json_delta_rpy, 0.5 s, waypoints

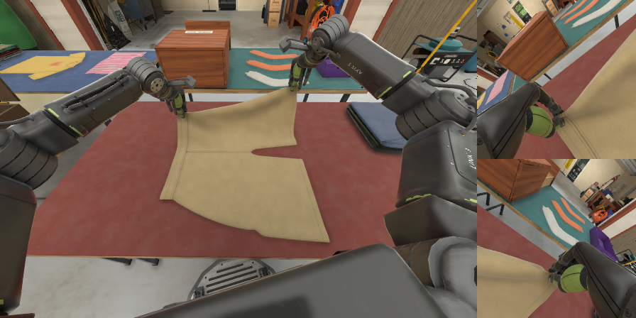R 640 -371 946, 8 -2 -100, 97 -24 8, 0, tips 17 40 125, 22 53 127, 4 48 125, -12 47 122, -27 49 109. L 665 59 883, 8 -2 -100, -97 24 -8, 2, tips 15 -35 124, 22 -52 126, 9 -52 126, -12 -47 122, -28 -49 109. Base. Head -14 50. Camera 99 -20 1240, 62 -15 -77, -24 -97 0

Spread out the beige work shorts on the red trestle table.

{"right": {"position": {"x": -59.3, "y": 14.6, "z": 52.8}, "rotation": {"roll": -0.7, "pitch": -3.0, "yaw": -0.1}, "thumb": {"thumb_x": 5.0, "thumb_y": 43.6, "thumb_z": -27.2}, "index": {"index_x": -4.7, "index_y": -29.6, "index_z": -15.3}, "middle": {"middle_x": 1.6, "middle_y": -11.9, "middle_z": -6.6}, "ring": {"ring_x": 0.0, "ring_y": -0.1, "ring_z": 0.0}, "little": {"little_x": -0.6, "little_y": -0.4, "little_z": -0.2}}, "left": {"position": {"x": -35.2, "y": 8.2, "z": 30.3}, "rotation": {"roll": -0.9, "pitch": -3.1, "yaw": 0.2}, "grip": 0.00, "thumb": {"thumb_x": 6.4, "thumb_y": -45.1, "thumb_z": -26.1}, "index": {"index_x": -3.7, "index_y": 27.8, "index_z": -14.4}, "middle": {"middle_x": -3.5, "middle_y": 12.9, "middle_z": -7.2}, "ring": {"ring_x": 0.0, "ring_y": 0.1, "ring_z": 0.0}, "little": {"little_x": 0.9, "little_y": -0.5, "little_z": 0.0}}, "base": {"forward": -0.1, "left": -0.1, "turn_left": 0.0}}
